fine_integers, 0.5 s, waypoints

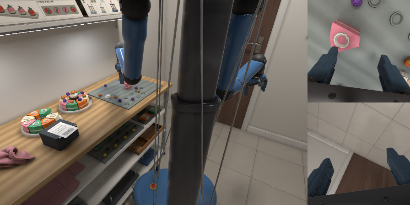R 281 -495 94, 21 -29 -93, 3 96 -29, 94. L 513 342 89, 1 1 -100, -99 16 -1, 71. Base. Camera -695 181 603, 86 -4 -51, -5 -100 0
28135,-49456,9427,-41,28918,-4348,9400,51289,34228,8891,-20262,23778,-13,7134,0,0,0

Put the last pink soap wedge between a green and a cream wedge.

28088,-49437,9461,-41,28913,-4343,9400,53813,32018,8104,-21376,23070,-30,7134,1,0,-2
